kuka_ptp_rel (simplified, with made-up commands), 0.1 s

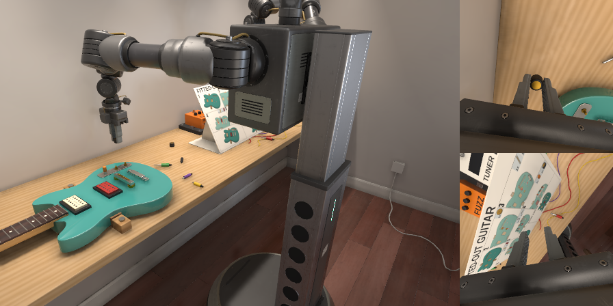R joints 138 52 -124 130 -76 25 -150, 400 -351 309, 0 1 -100, -74 -67 0, 28. L joints 93 21 -113 67 -70 11 51, 627 246 95, 0 0 -100, -100 -5 0, 21. Torso joints 740. Base. Camera -387 849 560, 54 -72 -43, -79 -61 3

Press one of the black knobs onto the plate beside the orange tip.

R: PTP_REL {A1 -0.16, A2 0.08, A3 -0.10, A4 -0.08, A5 0.04, A6 -0.18, A7 -0.15}
L: PTP_REL {A1 0.70, A2 3.51, A3 0.27, A4 5.72, A5 -0.28, A6 -1.43, A7 1.46}
L: GRIP(12.4)
SET_torso({t1 0.9})
